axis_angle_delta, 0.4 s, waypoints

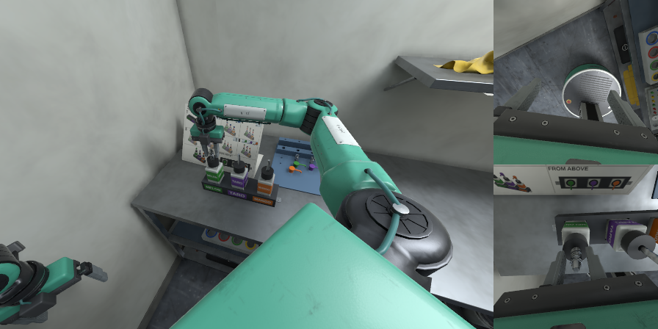R 594 -264 200, 0 0 -100, -75 -66 0, 33. L 437 232 119, 0 0 -100, 0 -100 0, 110. Base. Head -40 44. Camera 119 -52 630, 55 -46 -70, -64 -77 0

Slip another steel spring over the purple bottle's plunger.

right position: -0.2 -0.5 4.4
left position: 0.0 0.0 0.0
base: 0.0 0.0 0.0
